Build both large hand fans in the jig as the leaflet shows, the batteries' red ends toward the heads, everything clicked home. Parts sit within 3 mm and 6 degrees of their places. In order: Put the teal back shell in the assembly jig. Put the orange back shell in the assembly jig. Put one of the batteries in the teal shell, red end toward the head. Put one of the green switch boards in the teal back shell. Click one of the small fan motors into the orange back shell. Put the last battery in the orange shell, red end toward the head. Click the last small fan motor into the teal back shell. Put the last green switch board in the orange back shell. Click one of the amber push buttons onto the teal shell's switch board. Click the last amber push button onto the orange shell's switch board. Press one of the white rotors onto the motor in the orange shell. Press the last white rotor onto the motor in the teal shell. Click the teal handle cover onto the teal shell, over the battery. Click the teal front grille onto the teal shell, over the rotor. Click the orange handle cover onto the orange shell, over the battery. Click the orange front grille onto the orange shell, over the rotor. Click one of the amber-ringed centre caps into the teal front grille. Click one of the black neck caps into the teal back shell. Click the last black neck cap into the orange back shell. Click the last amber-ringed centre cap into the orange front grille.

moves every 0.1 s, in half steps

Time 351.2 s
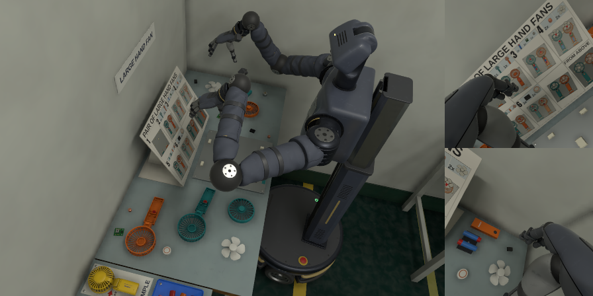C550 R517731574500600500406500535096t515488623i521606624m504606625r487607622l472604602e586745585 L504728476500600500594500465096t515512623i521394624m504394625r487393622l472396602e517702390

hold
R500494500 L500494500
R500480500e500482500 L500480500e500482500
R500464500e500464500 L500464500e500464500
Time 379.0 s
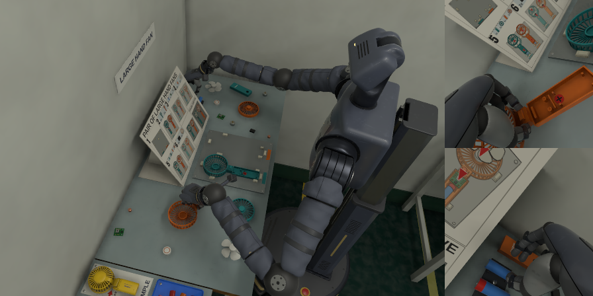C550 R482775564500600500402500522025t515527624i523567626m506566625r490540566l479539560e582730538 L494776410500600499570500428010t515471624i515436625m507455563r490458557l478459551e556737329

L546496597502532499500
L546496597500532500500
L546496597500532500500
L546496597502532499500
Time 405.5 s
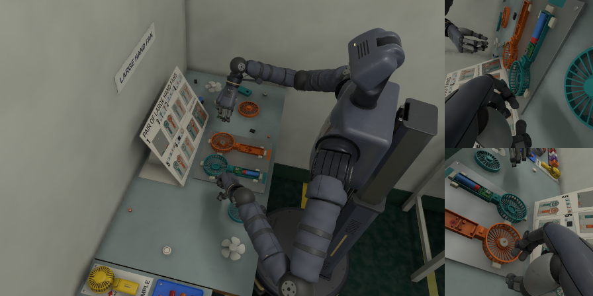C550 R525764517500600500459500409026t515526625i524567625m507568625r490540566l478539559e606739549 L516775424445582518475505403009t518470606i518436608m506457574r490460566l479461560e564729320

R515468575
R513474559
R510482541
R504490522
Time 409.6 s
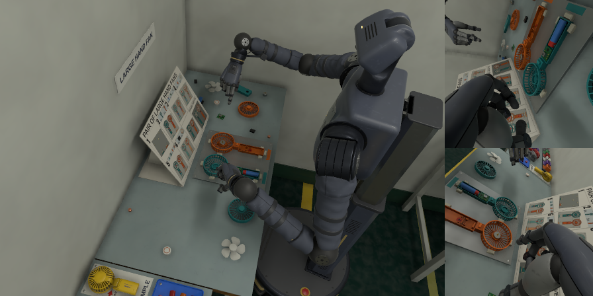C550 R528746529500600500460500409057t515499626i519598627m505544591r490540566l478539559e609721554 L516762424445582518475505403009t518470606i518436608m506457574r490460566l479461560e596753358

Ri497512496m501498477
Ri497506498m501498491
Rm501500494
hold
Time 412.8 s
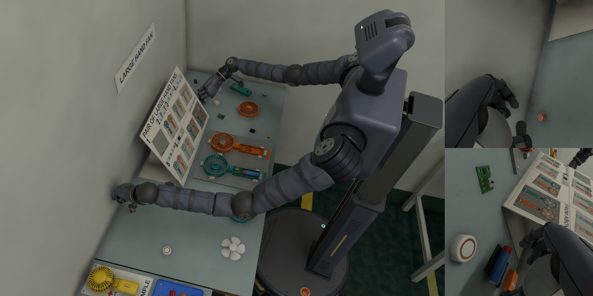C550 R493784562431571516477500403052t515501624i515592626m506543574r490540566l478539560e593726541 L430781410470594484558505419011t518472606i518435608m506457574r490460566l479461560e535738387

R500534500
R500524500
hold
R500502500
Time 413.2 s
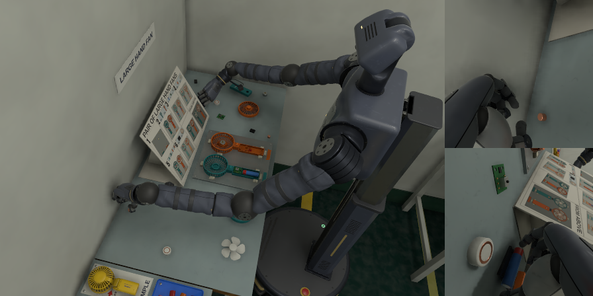C550 R493788562431571516477500403052t515501624i515592626m506543574r490540566l478539560e590725539 L430781410470594484558505419011t518472606i518435608m506457574r490460566l479461560e535738387

hold
hold
Rt500506500i500496500
hold
Rt500505500i500496500
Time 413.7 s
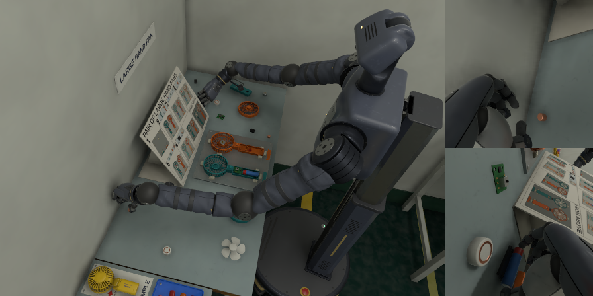C550 R493788562431571516477500403044t515506624i515588626m506543574r490540566l478539560e590725539 L431781410470594484558505419011t518472606i518435608m506457574r490460566l479461560e535738387

Rt500505500i500496500
Rt500505500i500496500
Ri500496500
Rt500504500i500496500
Rt501511500i501488500m500500497r500501498l501500498
Rt501519498i501481498r500500497
Rt501520498i501480498m500500497r500500497l501500497
R500496500t501522497i502479497m500500497r500500497
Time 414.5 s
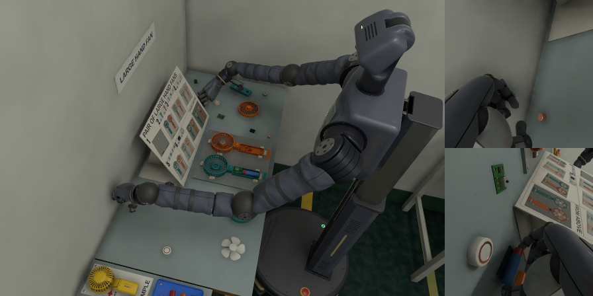C550 R493788562431571516477500403039t515510624i514584625m506544571r490540563l479539557e590725539 L431781410470594484558505419011t518472606i518435608m506457574r490460566l479461560e535738387

R505476503500504500500i502479498m500500497r500500497l501500498
R514458506499508498500m500500497r500500497l500500498
R540462516498518492500m500500497r500500497l500500498
R560472520496528487500
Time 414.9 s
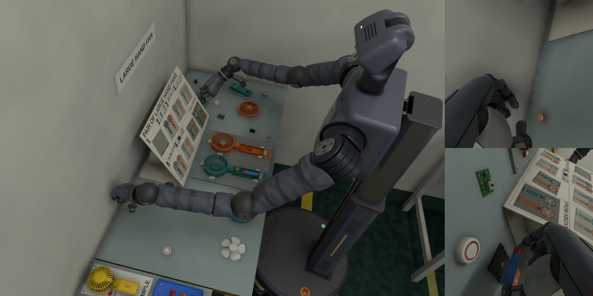C550 R497781564435573521470500405039t515511624i515585625m506544567r490540560l479539555e600730543 L430781410470594484558505419011t518472606i518435608m506457574r490460566l479461560e535738387

R570484511494532485500m500500497r500501498l500501498
R569490495492532488500e595514527
R565494471492532488500e588510518
R557494452492530486500m500501498r499501498l500501498
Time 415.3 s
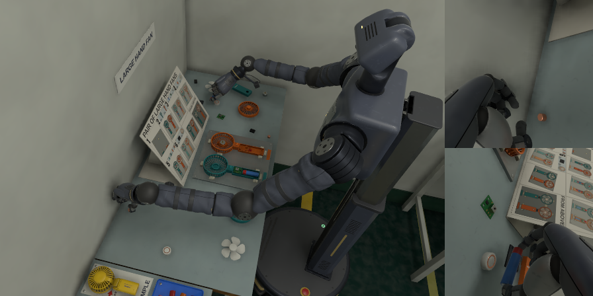C550 R511779565448580530450500413039t515511624i515585625m506544565r491541558l479540553e622733548 L431781410470594484558505419011t518472606i518435608m506457574r490460566l479461560e535738387

R549494440490530486500
R543494434488532489500
R540498430488534489500r500502499l500501499
R537498431488534489500
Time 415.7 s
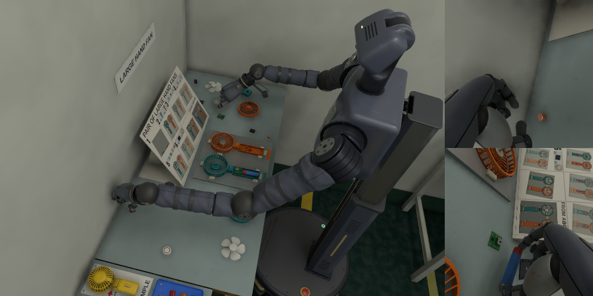C550 R523779549466587535429500430039t515511624i515585625m506545563r490542556l478542551e634737546 L430781410470594484558505419011t518472606i518435608m506457574r490460566l479461560e535738387

R534496430487532489500
R535496432487532489500
R537498431485532490500
R537498431485532492500e516538446
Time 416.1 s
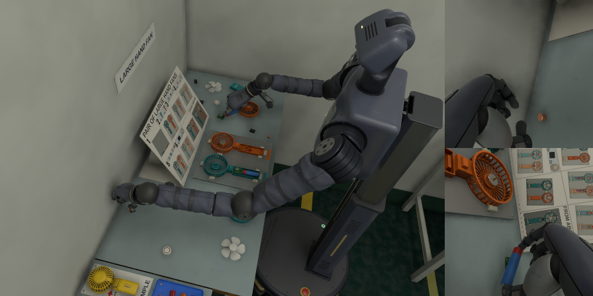C550 R532778534481593532414500449039t515511624i515585625m506545563r490543555l478542551e638743538 L430781410470594484558505419011t518472606i518435608m506457574r490460566l479461560e535738387

R535498432485532492500
R535498432485532492500
R535498432486534494500
R537498431484532496500
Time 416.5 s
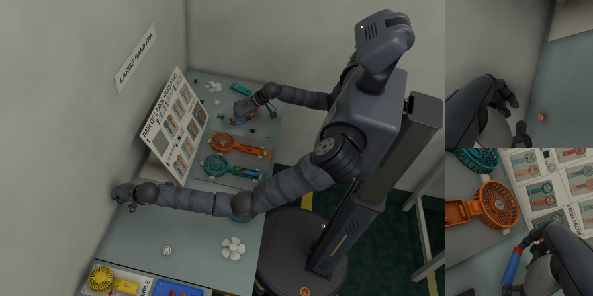C550 R540778518493597525404500473039t515511624i515585625m506545563r490543555l478542551e642751524 L430781410470594484558505419011t518472606i518435608m506457574r490460566l479461560e535738387

R537498433484532496500
R537498433484532496500
R537500431485532498500
R537502431485532498500
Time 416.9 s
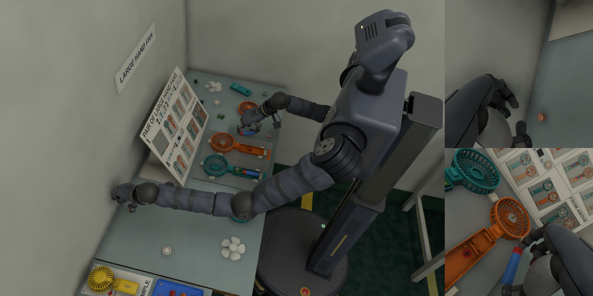C550 R548778503499599513400500497039t515511624i515585625m506545563r490543555l478542551e647756508 L431781410470594484558505419011t518472606i518435608m506457574r490460566l479461560e535738387

R537502433483532499500e532504445
R536506438485528500500e533498476
R528516452488522501500e529496492
R518520470492516500500e523496487
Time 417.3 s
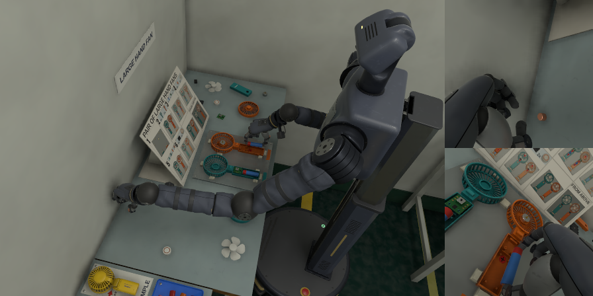C550 R555779490501600503401500517039t515511624i515585625m506545563r490543555l478542551e654756500 L431781410470594484558505419011t518472606i518435608m506457574r490460566l479461560e535738387

R508512485496508501500e513498488
R501504496498502501500
hold
hold
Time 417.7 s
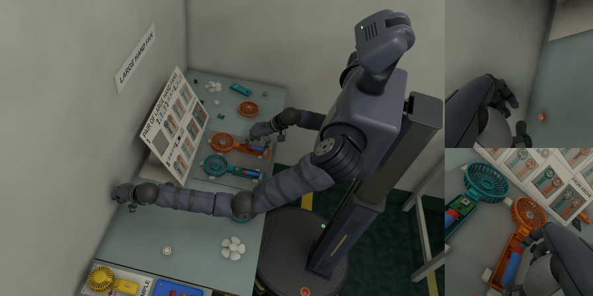C550 R556781487500600500403500522039t515511624i515585625m506545563r490543555l478542551e655756498 L431781410470594484558505419011t518472606i518435608m506457574r490460566l479461560e535738387

R501504502500502500500
R501508502500504500500
R500510500
R500510500
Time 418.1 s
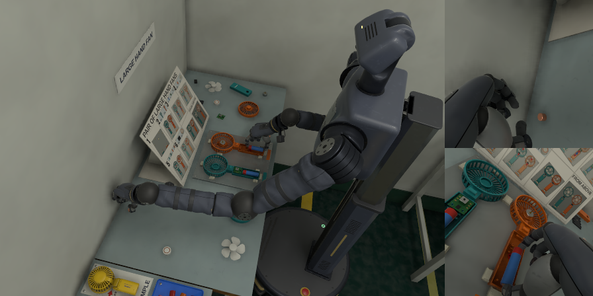C550 R556783487500600500403500524039t515511624i515585625m506545563r490543555l478542551e656755498 L431781410470594484558505419011t518472606i518435608m506457574r490460566l479461560e535738387

R500510500
R502508499
R502510499
R502512499
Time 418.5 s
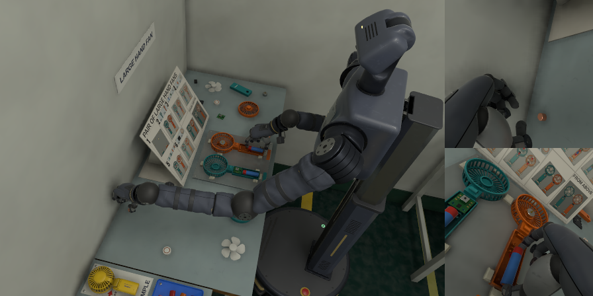C550 R556784487499600500403499524039t515511624i514585625m506545563r490543555l478542551e657755498 L431781410470594484558505419011t518472606i518435608m506457574r490460566l479461560e535738387

hold
hold
hold
R500504500t501511500i501489500
R500500500t500501500i500500501
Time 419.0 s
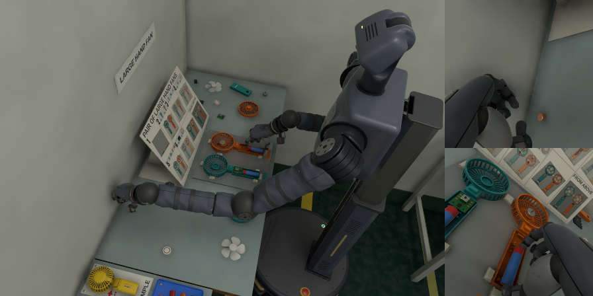C550 R556784487499600500403499524039t515510624i514585625m506545563r490543555l478542551e657755498 L431781410470594484558505419011t518472606i518435608m506457574r490460566l479461560e535738387

R500498500t500499500i500501500
R500494500t500497500i500502500
R504488499t500496500i500503500
R510482497t500493500i500506500m500499503r500499502l500499501
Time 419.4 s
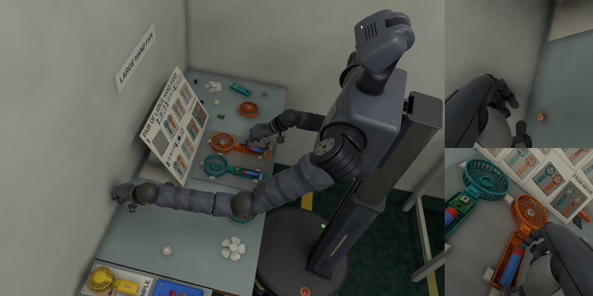C550 R557783487500600500403500524044t515507624i514588626m506545563r490543555l478542551e656755498 L430781410470594484558505419011t518472606i518435608m506457574r490460566l479461560e535738387

R523486493i500504500m500500506r500498506l501497503
R537494490i501502500m500500506r500499504l500499504
R544500487m500500506r500497504l500500505
R540502488m500499505r500499505l501499505
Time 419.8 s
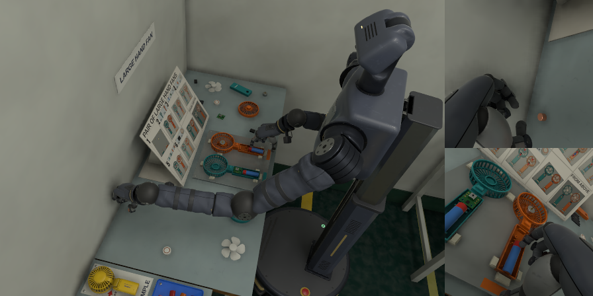C550 R564781485500600500403500524052t515502624i515592626m506544570r490541561l478540555e663753497 L430781410470594484558505419011t518472606i518435608m506457574r490460566l479461560e535738387

R525508493m500499504
R510512497r500501503l501499503
R500518500r500500502
R501520502r500500501
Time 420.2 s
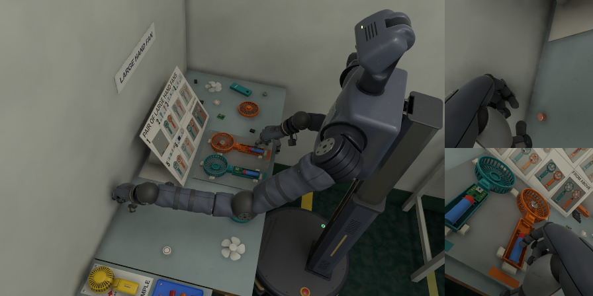C550 R567783484500600500403500524051t515501624i515592626m506543574r490540565l479539559e667752496 L431781410470594484558505419011t518472606i518435608m506457574r490460566l479461560e535738387

R502522501
R502524501
R501524502
Ri501501500
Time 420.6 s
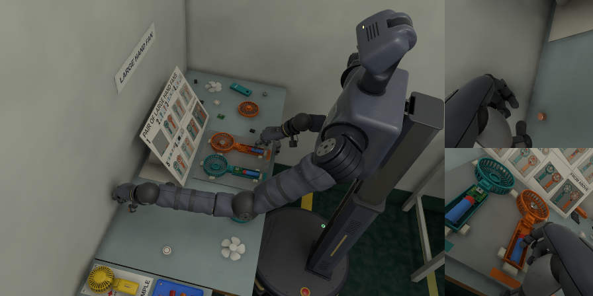C550 R567784484496600501403496524051t515501624i514591625m506543574r490540566l479539560e669751496 L431781409470594484558505419011t518472606i518435608m506457574r490460566l479461560e535738387

R501514504
R503506503
R501504502i501501500
L498500501
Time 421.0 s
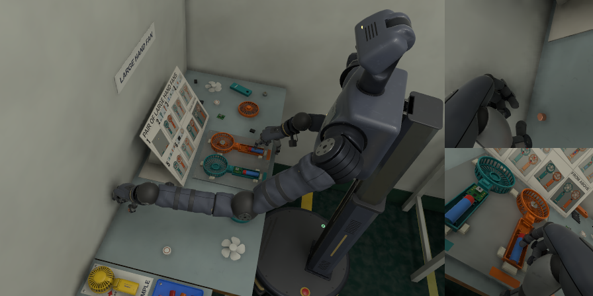C550 R567784484498600500403498524051t515501624i515593625m506543574r490540566l479539560e668751496 L431781410470594484558505419011t518472606i518435608m506457574r490460566l479461560e535738387

hold
hold
R501504502t500508500i500491500
R501500502t500512500i500488500
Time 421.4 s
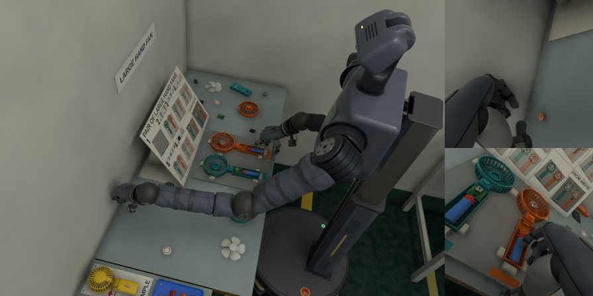C550 R567783484499600500403499524046t515506625i515590625m506543574r490540566l479539560e668752496 L430781410470594484558505419011t518472606i518435608m506457574r490460566l479461560e535738387

R501498502t500511500i500487500
R501494502t500504500i500495500
R500478508t501511499i501488499m500500498r500501498l500500498
R500462523t501518498i501482498m500500497r500500497
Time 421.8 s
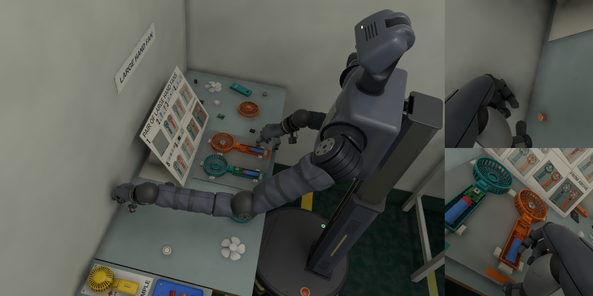C550 R567780485500600500403500524026t515518624i516575625m506543573r490540565l479539559e667752497 L430781410470594484558505419011t518472606i518435608m506457574r490460566l479461560e535738387

R504468557500504500500t502520497i502480497m500500497r500500497l501500497
R506480588500506500500t499493501i499508501m500500502r500500502l500500501
R508490602500504500500t499486502m500500502r500500502e513480573
R507496606500504500500m500500502e516474577
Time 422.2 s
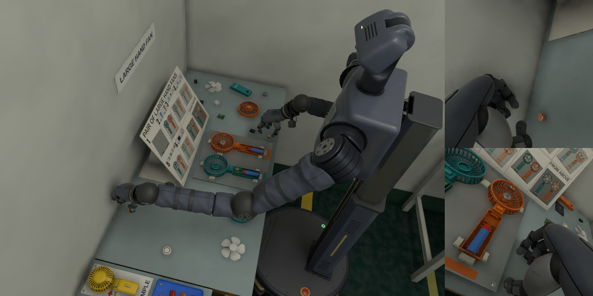C550 R568776502500600500404500527024t515520624i515575625m506543573r490540565l479539559e668750508 L430781410470594484558505419011t518472606i518435608m506457574r490460566l479461560e535738387

R507500606500506500500m500501501r500500501l500500501e517470568
R507502604500506500500e517468560
R506502602500506500500e516466556
R507502604502506499500
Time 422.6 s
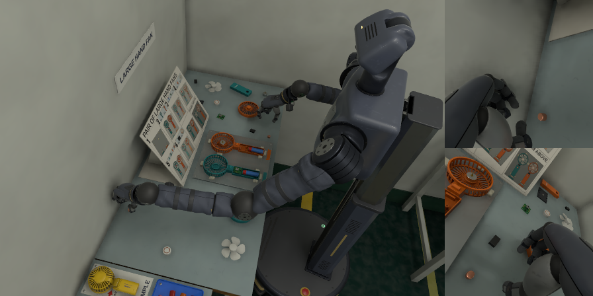C550 R570776528500600500405500531032t515515625i515579625m506544574r490540566l478539560e672742522 L430781410470594484558505419011t518472606i518435608m506457574r490460566l479461560e535738387

R507502604502504499500
R507502604500504500500
R507502604500506500500
R507500604500506500500
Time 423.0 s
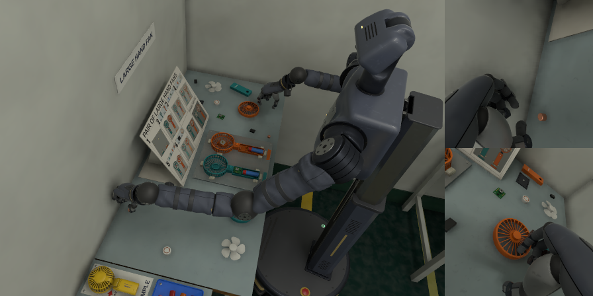C550 R572776551501600499406501535032t515515625i515579625m506544574r490540566l478539560e674735533 L430781410470594484558505419011t518472606i518435608m506457574r490460566l479461560e535738387

R507500604502506501500
R507502604502506501500
R508502602500506500500
R508500600500504500500
